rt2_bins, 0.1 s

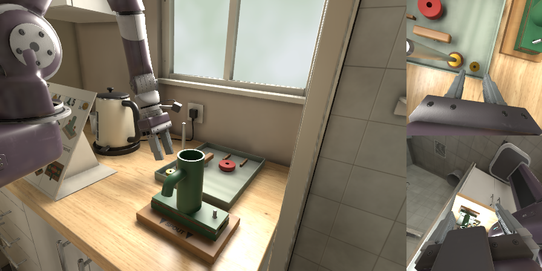R 341 -112 324, 3 43 -90, -80 -53 -28, 94. L 78 512 78, 34 2 -94, 6 -100 0, 41. Base. Camera 493 44 375, -47 81 -35, 85 52 6

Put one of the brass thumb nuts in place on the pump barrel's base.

0 128 128 128 128 128 128 0 131 128 120 129 127 128 144 128 128 128
